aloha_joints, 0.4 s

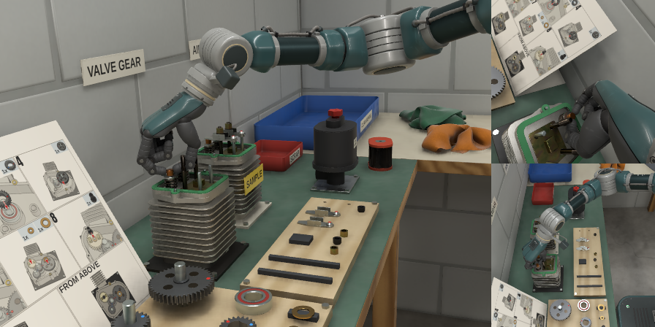R joints 69 31 -74 85 60 -57 17, 644 -14 971, 3 0 -100, 80 60 2, 2, tips 18 34 107, 18 57 108, 6 44 67, -10 41 60, -21 40 54. Torso joints 756. Base. Camera 176 746 1240, 38 -88 -28, -92 -39 -5
[1.204, 0.537, -1.284, 1.479, 1.050, -0.987, 0.292, 0.02, 0.018, 0.034, 0.107, 0.018, 0.057, 0.108, 0.006, 0.044, 0.067, -0.010, 0.041, 0.060, -0.021, 0.040, 0.054, 0.756, 0.000, 0.000, 0.000]

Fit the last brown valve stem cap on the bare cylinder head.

[1.204, 0.537, -1.284, 1.480, 1.051, -0.987, 0.292, 0.09, 0.018, 0.028, 0.107, 0.018, 0.063, 0.108, 0.006, 0.044, 0.069, -0.010, 0.041, 0.061, -0.021, 0.040, 0.056, 0.755, 0.000, 0.000, 0.000]
